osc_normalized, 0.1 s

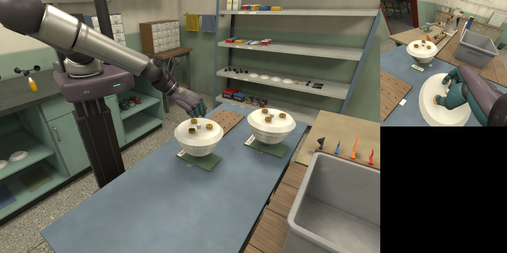R 436 289 198, -14 40 -91, 93 38 3, 20, tips 15 22 125, 15 71 126, 7 43 74, -10 40 66, -22 39 60. Base. Camera 1017 -152 577, -70 49 -51, 59 81 -3

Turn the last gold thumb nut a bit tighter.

[0.034, 0.016, -0.003, 0.007, -0.011, 0.191, 0.59, 0.000, 0.000, 0.000, 0.000, 0.000, 0.000, 0.000, 0.000, 0.000, 0.000, 0.000, 0.000, 0.000, 0.000, 0.000, 0.000, 0.000, 0.000]
